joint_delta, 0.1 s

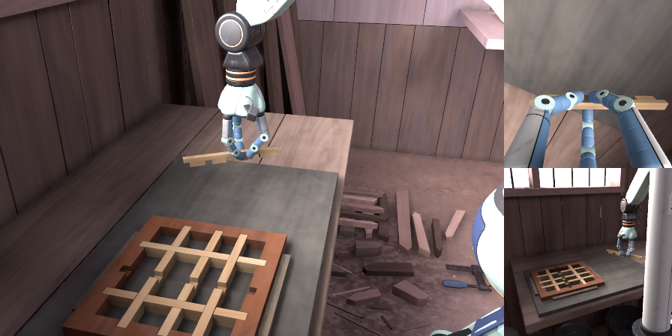R joints -6 40 90 -1 44 -10, 533 58 85, -1 0 -100, 96 29 -1, 14, tips 0 -16 145, 10 3 146, -17 9 147. Torso joints 274. Base. Camera 31 815 505, 48 -75 -45, -84 -53 0

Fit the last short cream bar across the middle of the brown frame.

R448494515492495338486t500501500i496500498m505498497 B500500500
